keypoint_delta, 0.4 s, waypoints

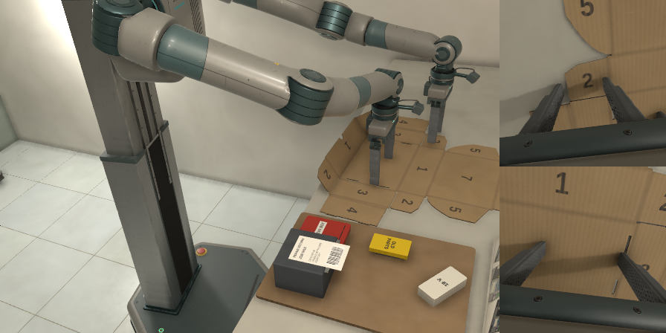R 295 828 1180, 1 100 0, -48 0 -88, 128. L 486 820 1325, -4 100 -7, -48 -8 -87, 70. Base. Camera 843, -6 55 83, 100 10 0

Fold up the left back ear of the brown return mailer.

R497509500499500505497500496 L495510490503502502503500502 B500500500
